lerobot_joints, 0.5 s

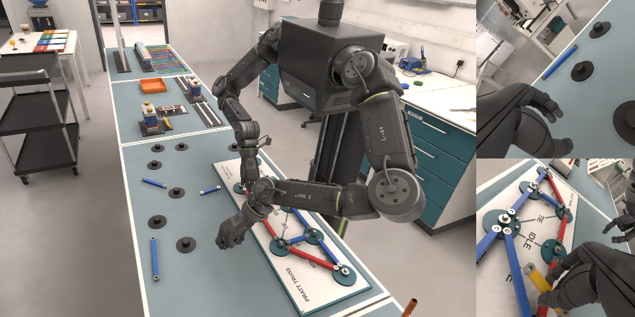R joints 35 33 -90 119 30 -59 14, 261 11 66, -6 -13 -99, 25 96 -14, 7, tips 14 22 107, 18 44 105, 2 39 101, -9 34 56, -18 33 50. L joints 28 58 -72 115 9 -54 71, 422 223 66, 0 2 -100, -100 8 1, 30, tips 13 -18 104, 20 -61 106, 6 -61 105, -8 -34 56, -18 -33 50. Torso joints 904. Base. Camera 639 757 737, -33 -77 -55, -93 37 3
{"right_j1.pos": 35.4, "right_j2.pos": 32.8, "right_j3.pos": -89.6, "right_j4.pos": 119.3, "right_j5.pos": 29.9, "right_j6.pos": -58.7, "right_j7.pos": 14.3, "right_grip.pos": 9, "right_thumb_x.pos": 14.4, "right_thumb_y.pos": 21.9, "right_thumb_z.pos": 106.7, "right_index_x.pos": 18.4, "right_index_y.pos": 44.1, "right_index_z.pos": 104.6, "right_middle_x.pos": 2.4, "right_middle_y.pos": 39.3, "right_middle_z.pos": 101.4, "right_ring_x.pos": -8.5, "right_ring_y.pos": 33.9, "right_ring_z.pos": 55.9, "right_little_x.pos": -18.0, "right_little_y.pos": 32.9, "right_little_z.pos": 50.5, "left_j1.pos": 28.4, "left_j2.pos": 58.5, "left_j3.pos": -71.8, "left_j4.pos": 114.6, "left_j5.pos": 9.3, "left_j6.pos": -54.5, "left_j7.pos": 70.8, "left_grip.pos": 37, "left_thumb_x.pos": 13.2, "left_thumb_y.pos": -18.3, "left_thumb_z.pos": 104.2, "left_index_x.pos": 19.5, "left_index_y.pos": -60.5, "left_index_z.pos": 105.7, "left_middle_x.pos": 5.6, "left_middle_y.pos": -60.7, "left_middle_z.pos": 104.9, "left_ring_x.pos": -8.2, "left_ring_y.pos": -33.6, "left_ring_z.pos": 55.7, "left_little_x.pos": -18.0, "left_little_y.pos": -33.1, "left_little_z.pos": 50.4, "t1.pos": 904.3, "forward.pos": 0.0, "left.pos": 0.0, "turn_left.pos": 0.0}

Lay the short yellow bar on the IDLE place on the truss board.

{"right_j1.pos": 39.8, "right_j2.pos": 13.4, "right_j3.pos": -96.4, "right_j4.pos": 107.1, "right_j5.pos": 39.5, "right_j6.pos": -62.2, "right_j7.pos": 0.4, "right_grip.pos": 0, "right_thumb_x.pos": 13.2, "right_thumb_y.pos": 32.3, "right_thumb_z.pos": 104.8, "right_index_x.pos": 18.1, "right_index_y.pos": 41.4, "right_index_z.pos": 103.5, "right_middle_x.pos": 4.7, "right_middle_y.pos": 33.1, "right_middle_z.pos": 97.4, "right_ring_x.pos": -8.6, "right_ring_y.pos": 33.9, "right_ring_z.pos": 55.9, "right_little_x.pos": -17.7, "right_little_y.pos": 33.0, "right_little_z.pos": 50.6, "left_j1.pos": 42.9, "left_j2.pos": 39.6, "left_j3.pos": -71.9, "left_j4.pos": 88.1, "left_j5.pos": 22.9, "left_j6.pos": -50.9, "left_j7.pos": 56.8, "left_grip.pos": 37, "left_thumb_x.pos": 13.1, "left_thumb_y.pos": -18.5, "left_thumb_z.pos": 104.2, "left_index_x.pos": 19.6, "left_index_y.pos": -60.4, "left_index_z.pos": 105.7, "left_middle_x.pos": 5.6, "left_middle_y.pos": -60.9, "left_middle_z.pos": 104.9, "left_ring_x.pos": -8.2, "left_ring_y.pos": -33.7, "left_ring_z.pos": 56.1, "left_little_x.pos": -17.8, "left_little_y.pos": -32.7, "left_little_z.pos": 50.1, "t1.pos": 904.1, "forward.pos": 0.1, "left.pos": 0.0, "turn_left.pos": 0.0}
